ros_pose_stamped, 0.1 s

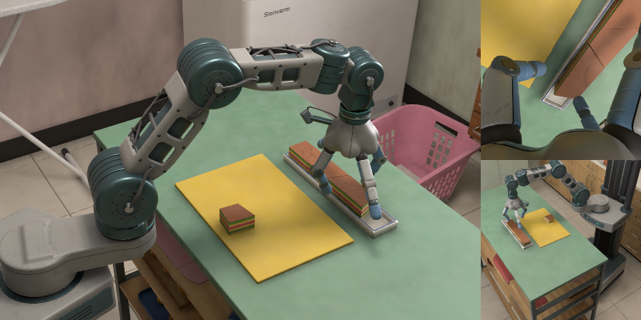R 617 -275 83, 0 0 -100, 90 -43 1, 66, tips 0 -43 157, 124 0 138, 0 43 158, -124 0 138. Base. Camera -356 -944 982, 57 57 -59, 71 -70 1
pose: {position: {x: 0.6167, y: -0.2752, z: 0.0829}, orientation: {x: 0.846, y: 0.534, z: 0.001, w: 0.003}}
gripper: {position: 0.0663}
thumb: {thumb_x: 0.0000, thumb_y: -0.0425, thumb_z: 0.1574}
index: {index_x: 0.1242, index_y: 0.0000, index_z: 0.1379}
middle: {middle_x: 0.0000, middle_y: 0.0428, middle_z: 0.1578}
ring: {ring_x: -0.1240, ring_y: 0.0000, ring_z: 0.1380}
base: {forward: 0.0000, left: 0.0000, turn_left: 0.000}

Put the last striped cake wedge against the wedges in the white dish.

pose: {position: {x: 0.5729, y: -0.2472, z: 0.0818}, orientation: {x: 0.922, y: 0.387, z: 0.000, w: 0.003}}
thumb: {thumb_x: 0.0000, thumb_y: -0.0424, thumb_z: 0.1574}
index: {index_x: 0.1241, index_y: 0.0000, index_z: 0.1379}
middle: {middle_x: 0.0000, middle_y: 0.0431, middle_z: 0.1575}
ring: {ring_x: -0.1239, ring_y: 0.0000, ring_z: 0.1381}
